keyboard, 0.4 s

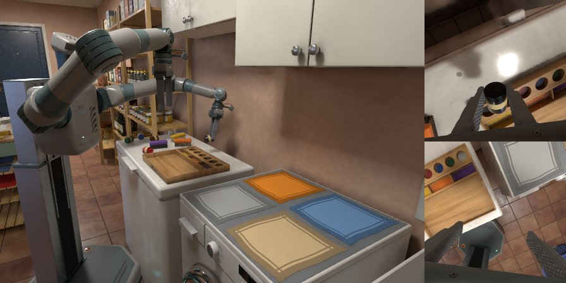R -190 157 1109, 0 100 0, -6 0 -100, 128. L -2 410 1558, -19 94 -28, 28 -22 -93, 41. Base. Camera 505, 0 27 96, 100 0 0

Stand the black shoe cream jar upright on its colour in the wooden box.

L> a16 r3 s3 k6 e8 l11 x4
